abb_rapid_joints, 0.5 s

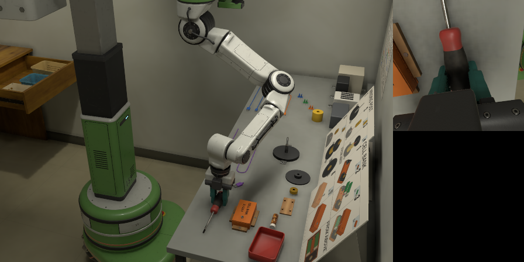R joints 4 62 113 97 -59 -74 -17, 503 -333 14, -1 0 -100, -100 7 1, 33. Torso joints 532. Base. Camera 774 -1530 1008, -24 83 -50, 96 28 -1
MoveAbsJ [3.9,62.5,112.6,97.4,-58.9,-73.9,-17.3], vmax, fine, tool0;
g_MoveTo 32.6;
Set_torso [531.6];
Set_base [0.0,0.0,0.0];

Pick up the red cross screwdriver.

MoveAbsJ [-1.8,61.5,106.0,101.9,-63.7,-73.3,-26.2], vmax, fine, tool0;
g_MoveTo 0.0;
Set_base [0.0,-0.1,0.0];
